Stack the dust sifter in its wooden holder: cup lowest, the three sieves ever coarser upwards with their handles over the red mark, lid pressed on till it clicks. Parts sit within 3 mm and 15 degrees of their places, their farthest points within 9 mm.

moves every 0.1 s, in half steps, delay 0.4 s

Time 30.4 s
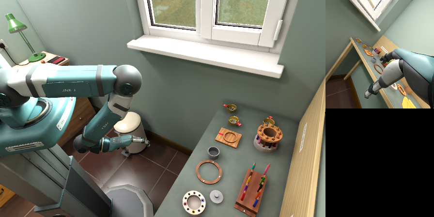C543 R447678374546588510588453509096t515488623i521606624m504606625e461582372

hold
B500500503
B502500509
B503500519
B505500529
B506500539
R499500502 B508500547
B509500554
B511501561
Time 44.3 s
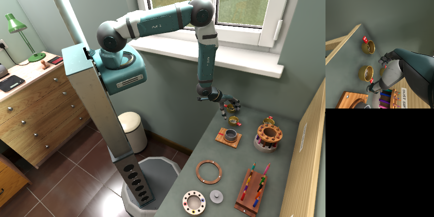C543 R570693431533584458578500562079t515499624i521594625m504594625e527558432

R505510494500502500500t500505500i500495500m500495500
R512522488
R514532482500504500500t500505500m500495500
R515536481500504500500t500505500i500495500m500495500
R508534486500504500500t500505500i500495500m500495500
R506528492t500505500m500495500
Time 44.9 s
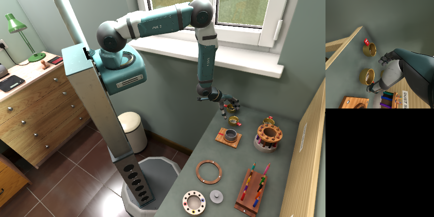C543 R570695432534584458578500563078t515500624i521593625m504593625e527560433

R503522497t500505500i500495500m500495500
R501518498t500505500i500495500m500495500
Rt500505500i500495500m500495500
Rt500504500i500495500m500495500
Rt500504500i500495500m500495500
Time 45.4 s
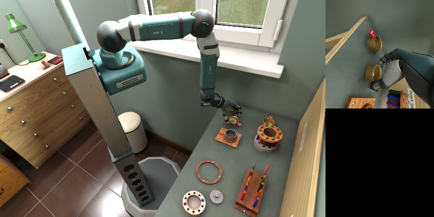C543 R573704428532584457580500560062t515508624i521585625m504585626e528569430

Rt500499500i500499500m500498500
Rt500505500i500498500
R500500500t500511499i499495499m500498499
Rt501515498i499492499m500497499
Rm500496499
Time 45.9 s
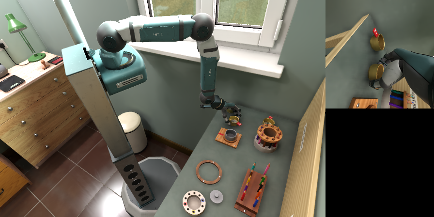C543 R573706428532584457580500560052t515512624i521579626m504578626e527571430

R500498500t501514498i500490499m500494499
R500490500
R500478500
R498462495500502500500
R495450487500504500500
R487440470500506500500
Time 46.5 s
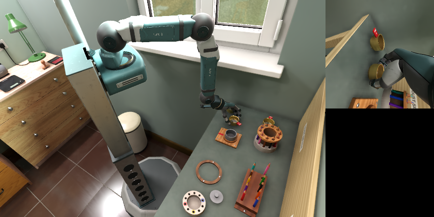C543 R573705428532584457580500560049t516515624i521578625m504578625e528571430

R482438452500510500500
R476452432500516500500
R469470418500518500500
R470482416500520500500
R473490424500518500500
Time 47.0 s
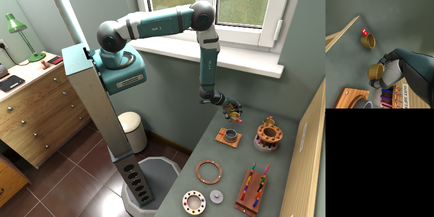C543 R571692422531584456582500557049t516514624i521578625m504578625e527558427

R479504444500512500500
R487520466500508500500
R493526481
R499522493
R499512497
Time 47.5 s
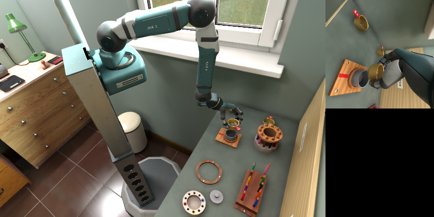C543 R564687405524585452590500544049t516514624i521578625m504578625e525553416

Rt499514499
hold
R500498500500500500500
R500500500
R498502499
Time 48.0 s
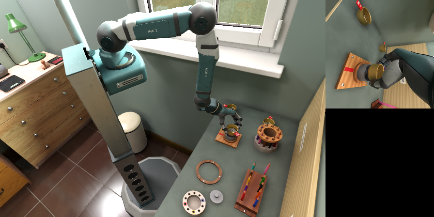C543 R563692402523584451591500542049t516514624i521578625m504578625e525557412

R496504498
R496506498
R498510499t502514498
R500512500
R500512500
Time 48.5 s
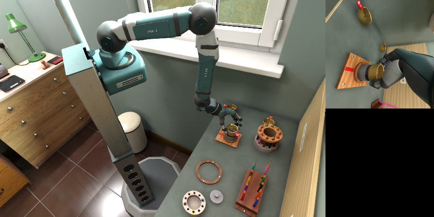C543 R563693402523584451591500542049t514514625i521578625m504577625e525558412

R500510500
R500508500
hold
hold
hold
